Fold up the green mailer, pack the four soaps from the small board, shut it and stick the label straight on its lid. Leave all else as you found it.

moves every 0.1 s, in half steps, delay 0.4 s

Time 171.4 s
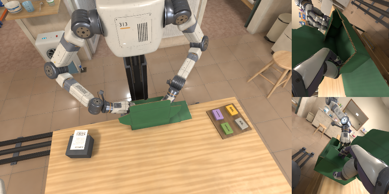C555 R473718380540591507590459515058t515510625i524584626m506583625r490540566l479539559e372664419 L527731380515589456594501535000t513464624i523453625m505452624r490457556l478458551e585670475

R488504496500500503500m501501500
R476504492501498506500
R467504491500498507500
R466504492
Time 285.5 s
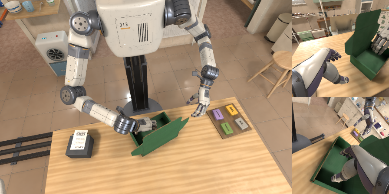C555 R497715350500600500588500548084t515497625i521595627m504597625r488597622l472599605e408667376 L563701369445581481478509597074t515498625i521409626m504409625r487408622l473409608e589663485

R502550501t500509501i500504499m500497500 L534494443498476526500t500504500i500499500m500501500
R499538502t500500499i500503498m501500500 L519496437497480520500
R499530502t500498499i500499499m500501500 L500496433499486514500
R498518499i500498499 L478498432500494507500
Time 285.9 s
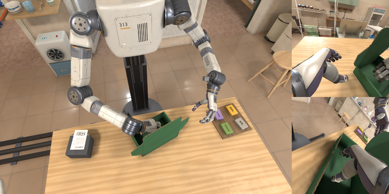C555 R501731352500600500588500548083t515498625i521597627m504596625r488597622l472597606e414671380 L571699358434568469461504592065t515491625i521412626m504411625r487410622l473410609e588668477

Rt500497500i500497500 L459500438
Rm499504501 L443502446
L440500461
Rt499497500m499505501 L448500497
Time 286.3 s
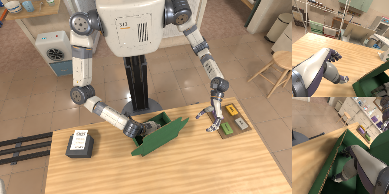C555 R502735353501600500588499548081t515500624i521598625m505593624r488597622l472597606e415672381 L571698344430560462452500588069t515495625i521411626m504411625r487410622l473410609e585673466

Rm499506501 L462500534
Rt499496499 L472502549
Rt499495499m498507501 L471502543
Rt499496499 L466506532
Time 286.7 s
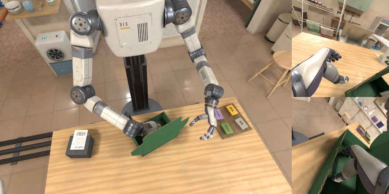C555 R502735353501600500588500548079t516500625i521596625m505593625r488597622l472597606e415672381 L560698337430560462452500588069t515495625i521411626m504411625r487410622l473410609e578678460

L461506526t500502500
Rm498507501 L457506521t501504499e459510522
Rm498507502 L456506513e458512514
Rt500499500m499507502 L455504504t503507499e459514505
